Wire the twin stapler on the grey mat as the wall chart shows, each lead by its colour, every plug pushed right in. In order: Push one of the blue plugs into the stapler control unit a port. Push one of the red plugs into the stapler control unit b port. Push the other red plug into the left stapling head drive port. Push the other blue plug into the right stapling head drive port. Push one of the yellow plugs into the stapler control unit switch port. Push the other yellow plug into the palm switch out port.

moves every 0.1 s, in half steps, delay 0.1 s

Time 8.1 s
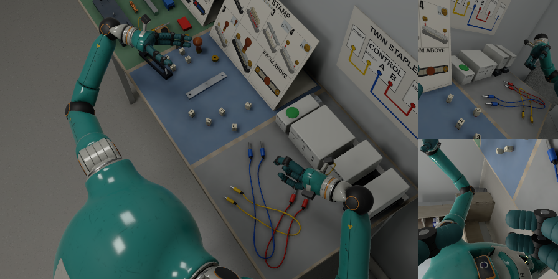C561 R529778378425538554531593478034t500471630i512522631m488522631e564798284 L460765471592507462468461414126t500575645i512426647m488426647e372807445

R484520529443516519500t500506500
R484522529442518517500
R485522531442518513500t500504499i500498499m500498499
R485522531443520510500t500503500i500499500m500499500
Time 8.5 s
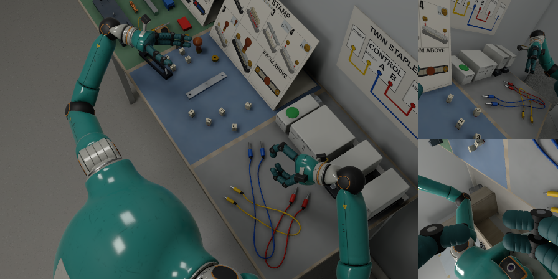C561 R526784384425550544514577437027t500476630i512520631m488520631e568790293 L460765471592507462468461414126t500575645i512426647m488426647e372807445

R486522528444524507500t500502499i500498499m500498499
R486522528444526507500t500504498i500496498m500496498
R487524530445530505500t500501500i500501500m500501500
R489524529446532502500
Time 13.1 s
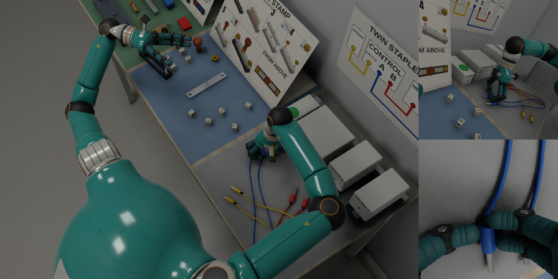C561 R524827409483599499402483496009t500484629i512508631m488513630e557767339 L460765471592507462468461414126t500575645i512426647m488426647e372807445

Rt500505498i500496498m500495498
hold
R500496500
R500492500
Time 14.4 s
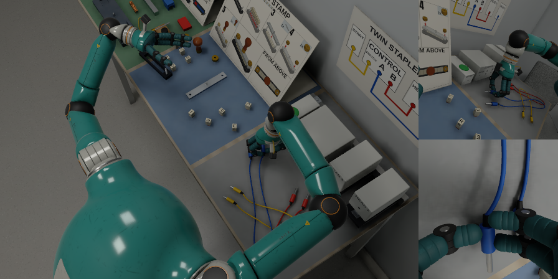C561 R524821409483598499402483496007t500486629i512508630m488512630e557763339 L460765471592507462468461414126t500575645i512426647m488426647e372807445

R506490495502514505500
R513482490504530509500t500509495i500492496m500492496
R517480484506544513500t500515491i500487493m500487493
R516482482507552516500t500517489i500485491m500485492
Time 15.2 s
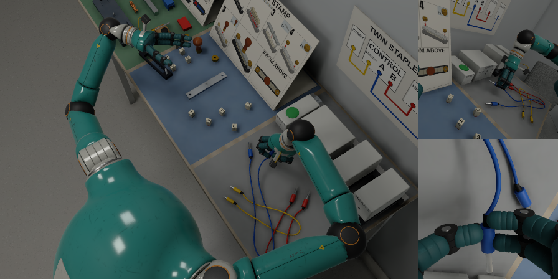C561 R530815403470592525423462552005t500487629i512507630m488511630e567765317 L460765471592507462468461414126t500575645i512426647m488426647e372807445

R526506480507552516500
R528510483507546515500
R528514490506536513500
R524514494504524509500
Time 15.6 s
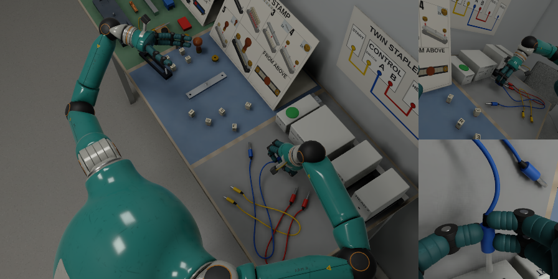C561 R536817400471587540450451572005t500487629i512507630m488511630e570767304 L460765471592507462468461414126t500575645i512426647m488426647e372807445

R514510496502512504500
R504504500
hold
hold
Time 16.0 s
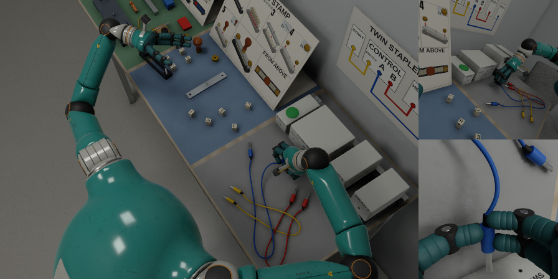C561 R538818400472586542455450574005t500487629i512507630m488511630e570767302 L460765471592507462468461414126t500575645i512426647m488426647e372807445

R511498504
R520496506498498501500
R523496507
R521496508500498500500
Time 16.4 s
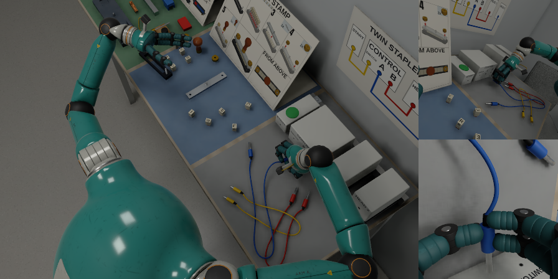C561 R541818401471587541455450574005t500487629i512507630m488511630e570767303 L460765471592507462468461414126t500575645i512426647m488426647e372807445

R517502510500498500500
R511506510
R509508511
R509508511
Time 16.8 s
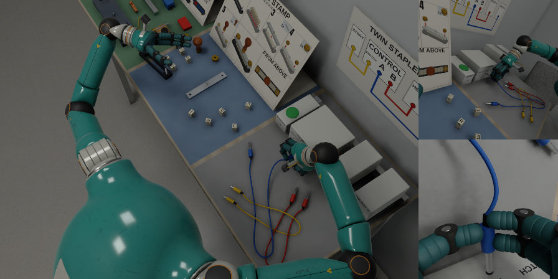C561 R544819403471587541454450573005t500487629i512507630m488511630e570768305 L460765471592507462468461414126t500575645i512426647m488426647e372807445

R510504508
R514500507
R517498510
R518498512502500499500
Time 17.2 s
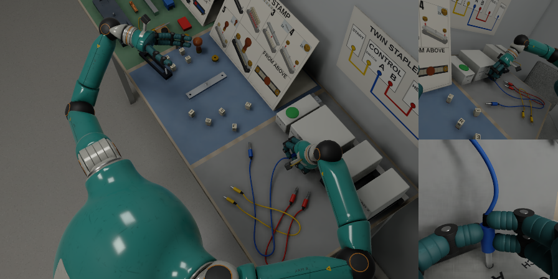C561 R547819405471587540454450573005t500487629i512507630m488511630e569769307 L460765471592507462468461414126t500575645i512426647m488426647e372807445

R524498515
R527500516501500497500
R532498517
R532498518
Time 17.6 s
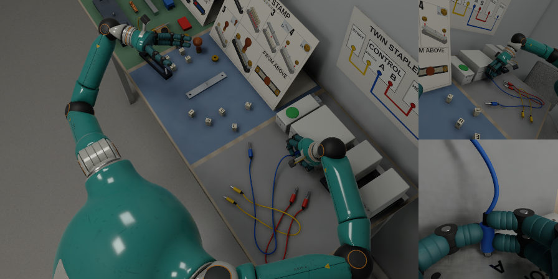C561 R551819407471587541453450573005t500487629i512507631m488510631e569770309 L459765470592507462468462414126t500575645i512426647m488426647e372807445

R523498512502502499500
R519498509
R514500507
R508500503
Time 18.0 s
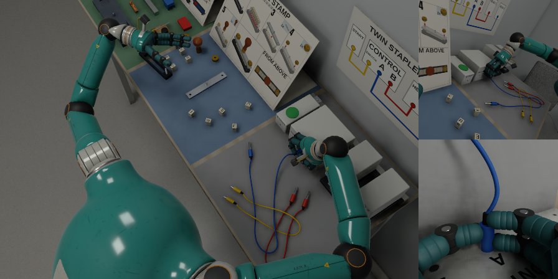C561 R551819408472587541453450573005t500487629i512507631m488510631e569770309 L459765470592507462468462414126t500575645i512426647m488426647e372807445

R505500502
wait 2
R505500502
R502498499t500513492i500491494m500490494
R501488493t500501498i500503498m500501498
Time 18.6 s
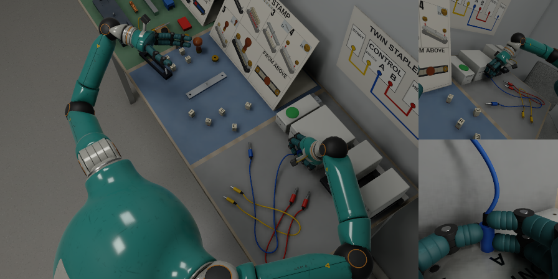C561 R551819408472587541453450573005t500487629i512507631m488510631e569770309 L460765471592507462468461414126t500575645i512426647m488426647e372807445

R502476484499498498500t500493500i500512500m500509500
R493464470496496495500t500491500i500513500m500510500
R481460458492492493500i500511501e503464477
R473466451487486486500t500496500m500504500e501458482
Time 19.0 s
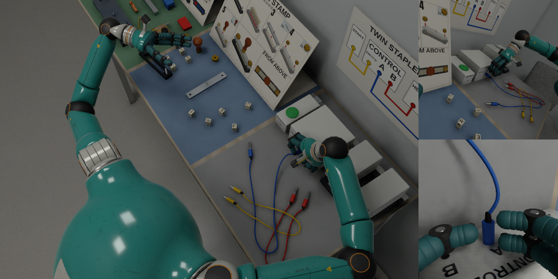C561 R549813401474589538449454573022t500480629i512519631m488519631e570765305 L460765470592507462468461414126t500575645i512426647m488426647e372807445

R473472444482480480500t500499500i500502500
R478480442475474474500
R486488440471468469500
R494496442468466464500
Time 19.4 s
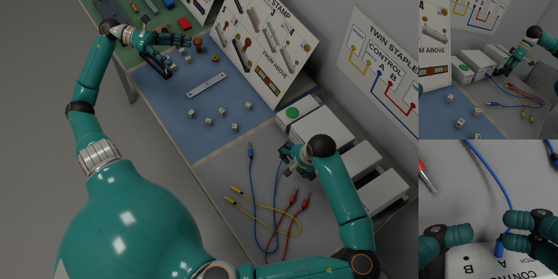C561 R545808388487597519429477567025t500478629i512520631m488520630e569756305 L460765471592507462468461414126t500575645i512426647m488426647e372807445

R496502443468466464500
R498510446471470469500
R499516450476474476500
R499520459484482483500
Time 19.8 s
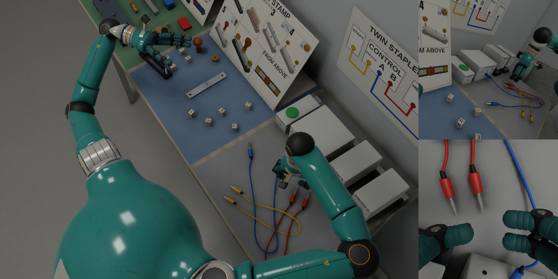C561 R545810376508600497414509550025t500479629i512520631m488520630e568752308 L460765471592507462468461414126t500575645i512426647m488426647e372807445

R500522470491490489500
R499514483495496494500
R499504494497498499500
hold
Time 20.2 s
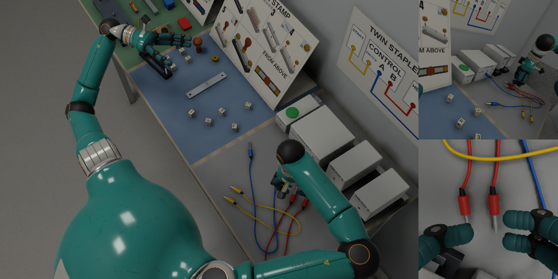C561 R545813371514599493412516545025t500479629i512520631m488520630e568753307 L460765471592507462468461414126t500575645i512426647m488426647e372807445

hold
R498522495500498500500
R496546486501496502500
R496556486501496502500
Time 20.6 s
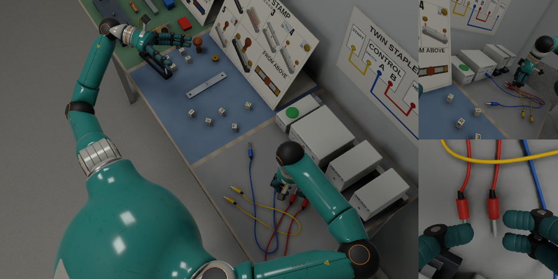C561 R544818370513599493411515544025t500479629i512520631m488520630e568755306 L460765471592507462468461414126t500575645i512426647m488426647e372807445

R497554488501496502500e503518492
R498540495e503516497
R499524498e502510499
R499512498
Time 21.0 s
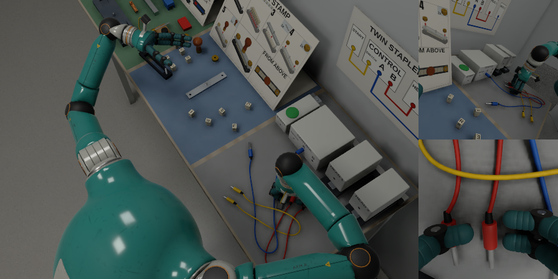C561 R544827368513599494410514542024t500479629i512520630m488520630e569759306 L460765471592507462468461414126t500575645i512426647m488426647e372808445

hold
hold
Ri500500501
Rt500505501i500496501m500497501
Rm500496501
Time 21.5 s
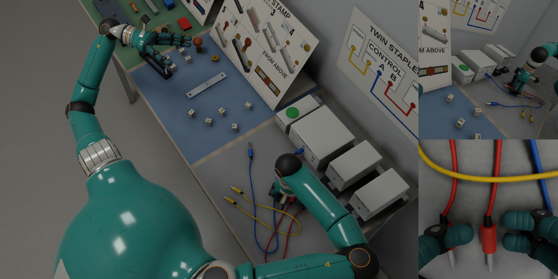C561 R544827368513599494410514542024t500479629i512520630m488520630e569759306 L460765471592507462468461414126t500575645i512426647m488426647e372808445

Rt500505500i500495500m500496500
Rt500504500i500495500m500495500
Rt500503500i500495500m500495500
R500506500t500503500i500495500m500495500
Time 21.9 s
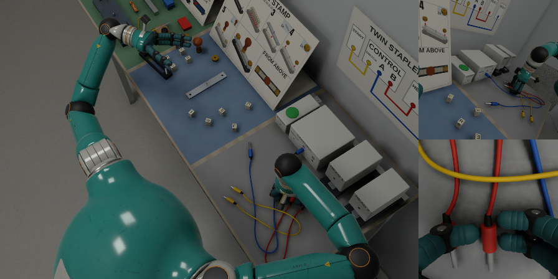C561 R544827368513599494411515542014t500484629i512514631m488515631e569758306 L460765471592507462468461414126t500575645i512426647m488426647e372808445

Rt500503500i500495500m500495500
Rt500499501i500495500m500499500
Ri500495500
Rt500499500i500499499m500499499
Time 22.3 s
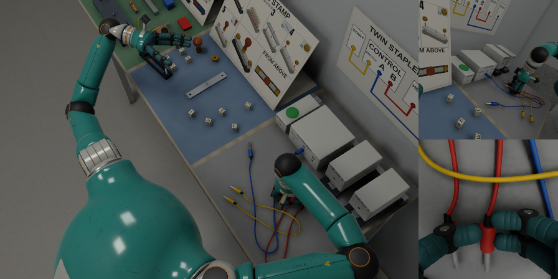C561 R544827369514599494411515542008t500485629i512509631m488512631e569759306 L460765471592507462468461414126t500575645i512426647m488426647e372808445

Rt500503499i500499499m500497499
Rt500506498i500497498m500495498
Rt500506498i500496498m500495498
R502500499m500495498
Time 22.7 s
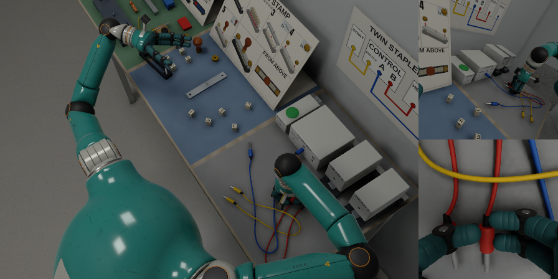C561 R544827368513599494410515542007t500486629i512509631m488511631e569759306 L460765471592507462468461414126t500575645i512426647m488426647e372808445

R502494499t500505498
R502486499
R500478500i500496498
R498474501
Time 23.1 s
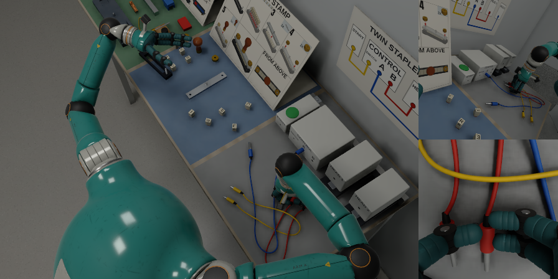C561 R544825368513599494410514542006t500486629i512508631m488511631e569757305 L460765471592507462468461414126t500575645i512426647m488426647e372808445

R500476500
R500486500
R500494500
hold
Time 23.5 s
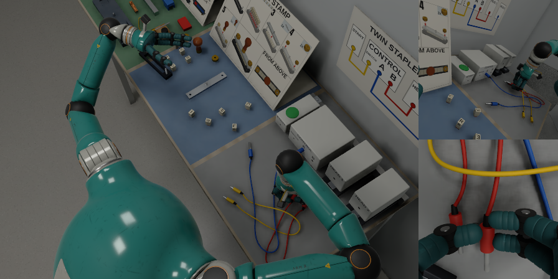C561 R544821368513599494410514542006t500486629i512508631m488511631e569756305 L460765471592507462468461414126t500575645i512426647m488426647e372808445

hold
R500490511504510505500t500507496i500494497m500493497
R502480523509520511500t500513492i500490494m500489494
R501478532514528516500t500518488i500486491m500484491
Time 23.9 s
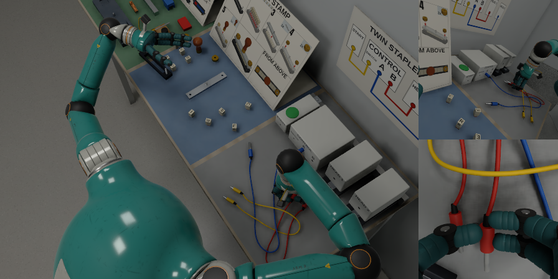C561 R544819370510599496412511547006t500486629i512508630m488510631e569755305 L460765471592507462468461414126t500575645i512426647m488426647e372808445

R500480539517534519500i500486491
R502488548518538520500t500518487i500486491m500484490
R503496551518538520500t500518487i500485491
R505506550516534517500
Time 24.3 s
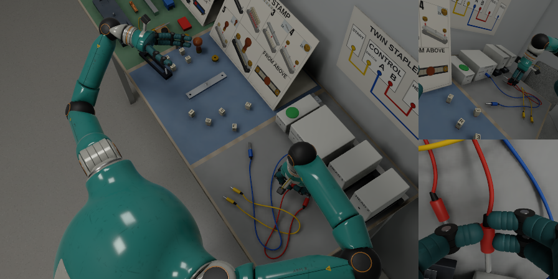C561 R544816380496600507428492568005t500487629i512507630m488510631e569757304 L460765471592507462468461414126t500575645i512426647m488426647e372808445

R508512547513528514500
R510514537509520511500
R510512526507512506500
R506508513
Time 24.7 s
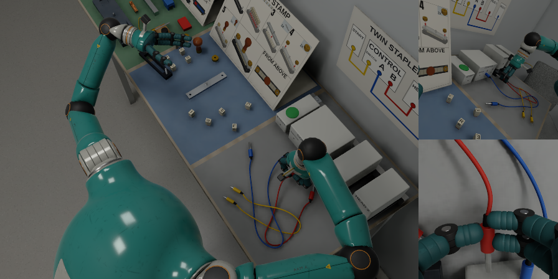C561 R546818389489598517443480580005t500487629i512507630m488510631e569761306 L460765471592507462468461414126t500575645i512426647m488426647e372808445

hold
R500500500
hold
R503500501
R511498506499504503500
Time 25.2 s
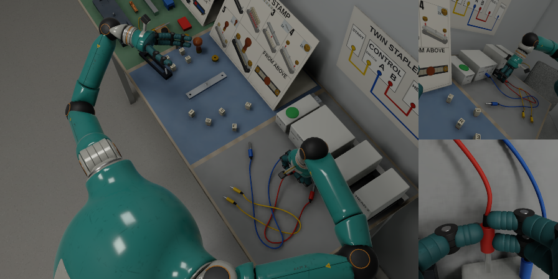C561 R546819390489598518444479580005t500487629i512507630m488510631e569761307 L460765471592507462468461414126t500575645i512426647m488426647e372808445

R522496510498506505500
R520500511
R513506510
R510508508
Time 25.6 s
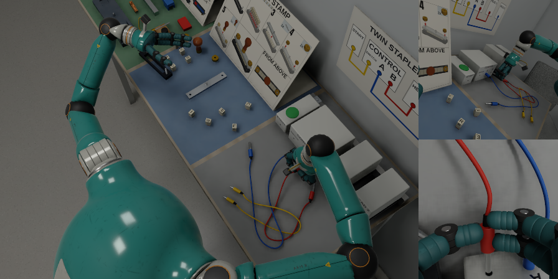C561 R550819392487598518446478581005t500487629i512507630m488510631e569762308 L460765471592507462468461414126t500575645i512426647m488426647e372808445

R513508510
R513504510e498494505
R513498510
R516498511
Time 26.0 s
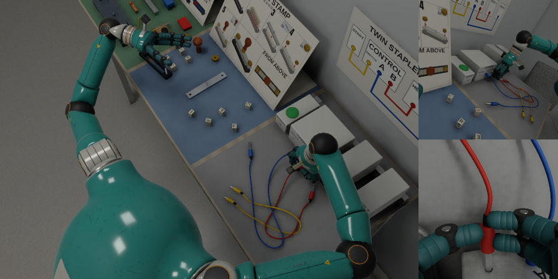C561 R553819394487598518446478581004t500487629i512507631m488510631e569761310 L460764471592507462468461414126t500575645i512426647m488426647e372807445

R520500511
R526498515
R527500516
R532498518
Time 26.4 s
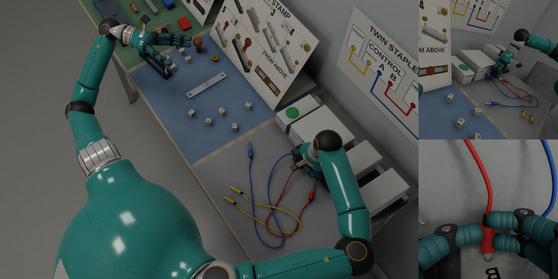C561 R555820396486598517446478581004t500487629i512507631m488510631e568762312 L460765470592507462468461414126t500575645i512426647m488426647e372807445

R532500518
hold
hold
R515500509
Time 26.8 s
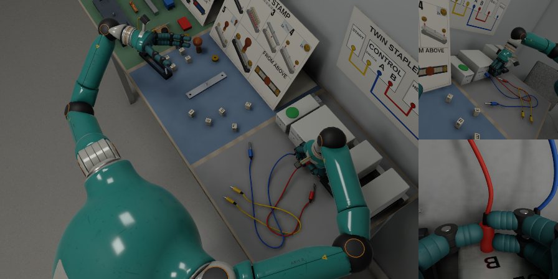C561 R557819397486598517446478581004t500487629i512507631m488510631e568762313 L459764470592507462468462414126t500575645i512426647m488426647e372807445

R509500505
R508500503
R509500505500502500500
hold
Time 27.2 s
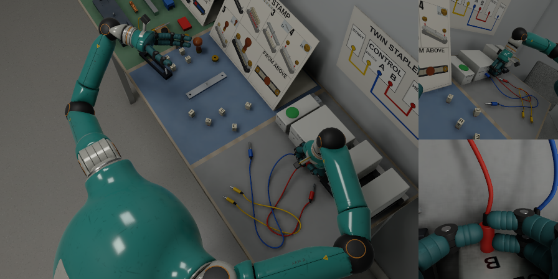C561 R557819397487598517446478581004t500487629i512507631m488510631e568762313 L460765470592507462468461414126t500575645i512426647m488426647e372807445

hold
R505502502
R502500499t500513491i500492493m500490493
R501490497t500501497i500503498m500501498
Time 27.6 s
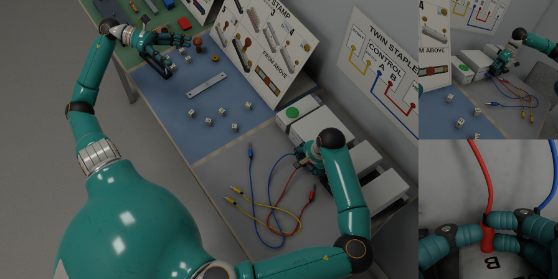C561 R557819397487598518447478582005t500487629i512507631m488510631e568762312 L460765471592507462468461414126t500575645i512426647m488426647e372807445

R500476491500498500500t500493500i500512500m500509500
R496462482499494498500t500491501i500513500m500510500
R491460469496488495500t500491501
R493468459492476493500t500496500i500505500m500504500
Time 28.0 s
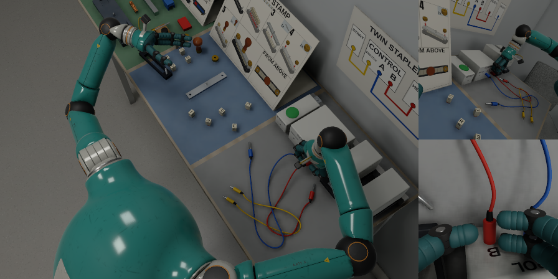C561 R556813393488598516443480579022t500480630i512519630m488519631e568759309 L460765471592507462468461414126t500575645i512426647m488426647e372807445

R497476453491466491500t500499500m500501500
R505486447490460487500
R510496445489456485500
R515506450490458487500
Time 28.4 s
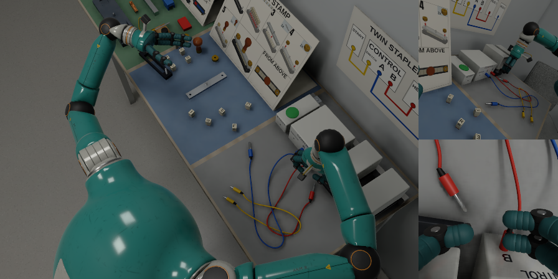C561 R557809382494600506421492560025t500479630i512520630m488520631e569755304 L460765471592507462468461414126t500575645i512426647m488426647e372807445

R513516457491464489500i500500501
R510522465492476493500
R508520474496486495500
R505512487497494499500
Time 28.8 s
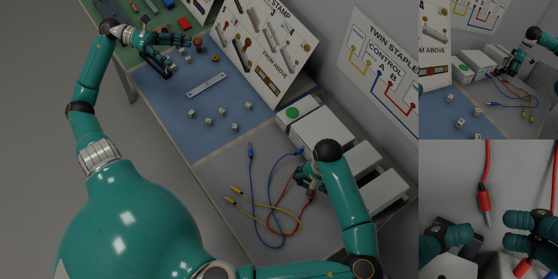C561 R560813374500600501410500544025t500479630i512520631m488520631e569756299 L460765471592507462468461414126t500575645i512426647m488426647e372807445

hold
R500502500
hold
R500504500500498500500
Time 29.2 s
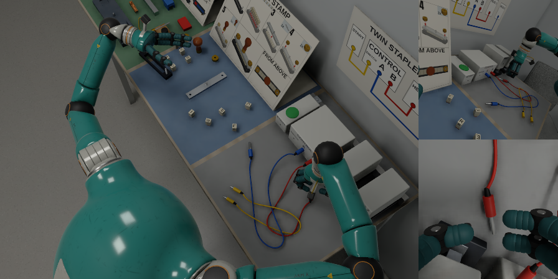C561 R560814373500600500410500543025t500479630i512520631m488520631e569756299 L460765471592507462468461414126t500575645i512426647m488426647e372807445

R498522495500492500500
R493542490500488500500
R492552488500488500500
R495552489500490500500
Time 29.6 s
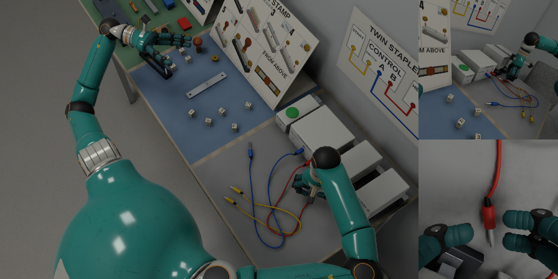C561 R559822371500600500407500536025t500479630i512520631m488520631e570760298 L460765471592507462468461414126t500575645i512426647m488426647e372807445

R497540493500494500500
R499524498e500504500
R498512501
hold
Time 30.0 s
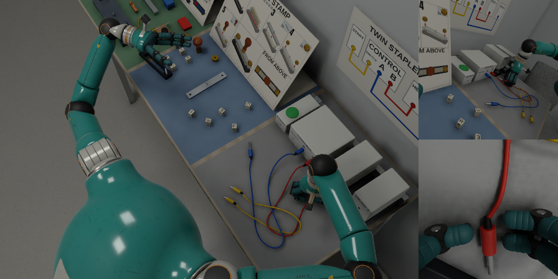C561 R559827370500600500406500534024t500479629i512520630m488520630e570761297 L460765470592507462468461414126t500575645i512426647m488426647e372807445

hold
hold
Rt500504500i500496500m500496500
Rt500505500i500495500
Rm500496500
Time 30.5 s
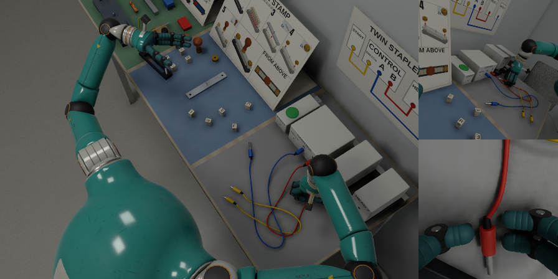C561 R558827370500600500406500534019t500481629i512517630m488517630e570761297 L460765471592507462468461414126t500575645i512426647m488426647e372807445

Rt500503500i500496500m500496500
Rt500502501i500496501m500496501
Rt500502501i500496501m500496501
Rt500503501i500496501m500496501
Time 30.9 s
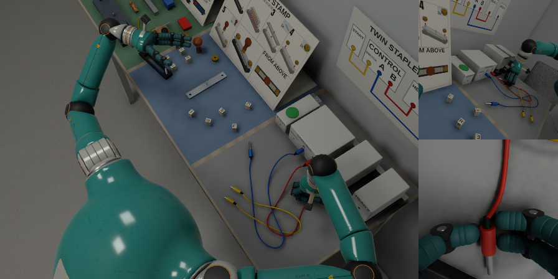C561 R558827371500600500406500534012t500484629i512513630m488513630e570761297 L460765471592507462468461414126t500575645i512426647m488426647e372807445

Rt500501500i500495500m500495500
Rt500499500i500495500m500501500
Ri500495500m500501500
Ri500495500
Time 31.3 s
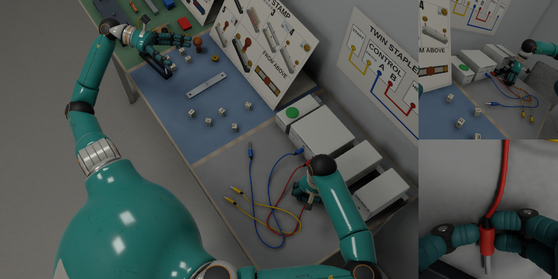C561 R558827371500600500406500534010t500484629i512509631m488512630e570761297 L460765471592507462468461414126t500575645i512426647m488426647e372807445

Ri500495500
Rt500501500i500499500
Rt500503499i500499499m500498499
Rt500505498i500497498m500497499
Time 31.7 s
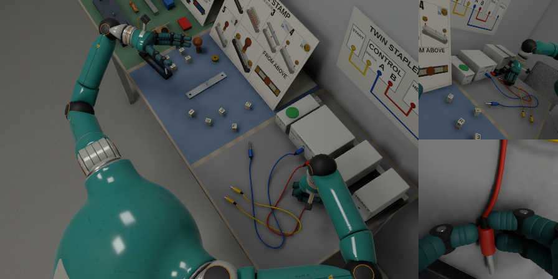C561 R558827371500600500406500534010t500484629i512507630m488513630e570761297 L460765471592507462468461414126t500575645i512426647m488426647e372807445

Rt500507497i500496498m500495498
R502504499
R502500499
R502494499t500505498
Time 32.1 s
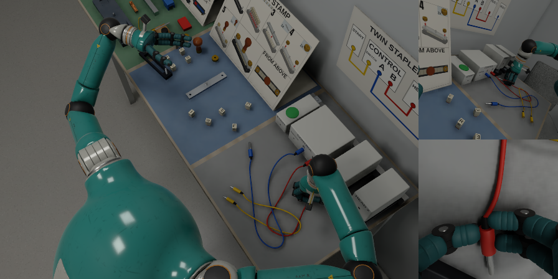C561 R558827371500600500406500534008t500485629i512508630m488512630e570761297 L460765471592507462468461414126t500575645i512426647m488426647e372807445

R502484499
R500478500
R498476501
R500478500
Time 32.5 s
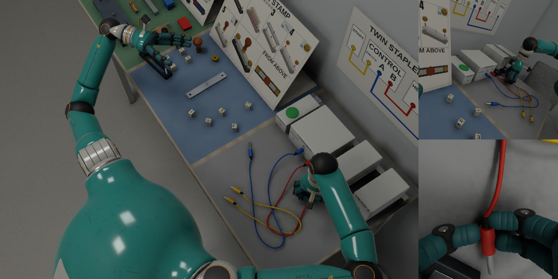C561 R558823370500600500406500534008t500485629i512508631m488512630e570760297 L460765471592507462468461414126t500575645i512426647m488426647e372807445

R502486499
R500494500
hold
hold
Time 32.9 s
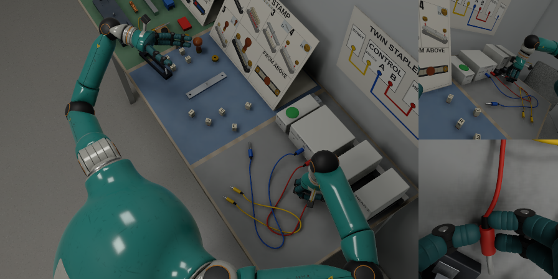C561 R559821370500600500406500534008t500485629i512508631m488512630e570759297 L460765471592507462468461414126t500575645i512426647m488426647e372807445

R500480500504506505500t500507497i500494497m500494498
R499458498507512510500t500513493i500489494m500490495
R501446497511520515500t500518488i500485490m500485491
R500446496515528519500t500518488i500485490
